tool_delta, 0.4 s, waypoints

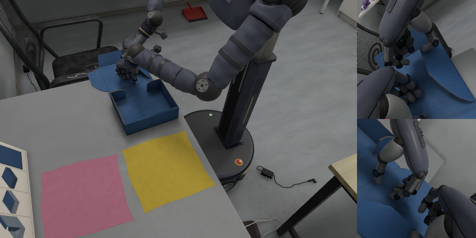R -171 805 991, -17 98 -13, -77 -21 -60, 20, tips 17 23 104, 17 73 108, 6 44 74, -10 40 66, -21 39 60. L -160 815 899, 2 100 -4, 56 -4 -83, 28, tips 15 -25 125, 21 -68 125, 4 -68 125, -13 -69 121, -28 -70 109. Base. Camera 1633, 4 77 64, 100 -6 0

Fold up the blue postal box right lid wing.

R498504509500500500501t499499502i500499500m500500499r500500499l500500500 L499505512497500501502t500501500i501496500m500500500r500500500l500500500 B500500500
